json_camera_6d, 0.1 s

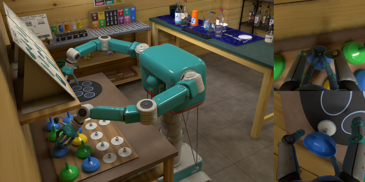R -503 -62 1725, -40 83 38, 21 48 -85, 100, tips 0 -57 124, 94 0 110, 0 57 123, -94 0 110. L -377 257 1218, -64 75 19, -71 -66 24, 12, tips 0 15 123, 14 0 124, 0 -10 122, -10 0 122. Base. Camera 871, -5 -87 -49
{"right": {"position": [-0.503, -0.062, 1.725], "rotation": [0.891, 0.266, 0.368, 0.207, 0.484, -0.851], "gripper": 0.100, "thumb": [0.000, -0.057, 0.124], "index": [0.094, 0.000, 0.110], "middle": [0.000, 0.057, 0.123], "ring": [-0.094, 0.000, 0.110]}, "left": {"position": [-0.377, 0.257, 1.218], "rotation": [-0.302, -0.016, -0.953, -0.709, -0.664, 0.236], "gripper": 0.012, "thumb": [0.000, 0.015, 0.123], "index": [0.014, 0.000, 0.124], "middle": [0.000, -0.010, 0.122], "ring": [-0.010, 0.000, 0.122]}, "base": [0.000, 0.000, 0.000]}

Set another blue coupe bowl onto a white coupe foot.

{"right": {"position": [-0.503, -0.062, 1.725], "rotation": [0.891, 0.266, 0.368, 0.206, 0.484, -0.850], "gripper": 0.100, "thumb": [0.000, -0.057, 0.124], "index": [0.096, 0.000, 0.109], "middle": [0.000, 0.057, 0.123], "ring": [-0.096, 0.000, 0.109]}, "left": {"position": [-0.377, 0.257, 1.218], "rotation": [-0.301, -0.017, -0.954, -0.708, -0.666, 0.235], "gripper": 0.000, "thumb": [0.000, 0.005, 0.118], "index": [-0.001, 0.000, 0.116], "middle": [0.000, -0.001, 0.118], "ring": [-0.001, 0.000, 0.118]}, "base": [0.000, 0.000, 0.000]}
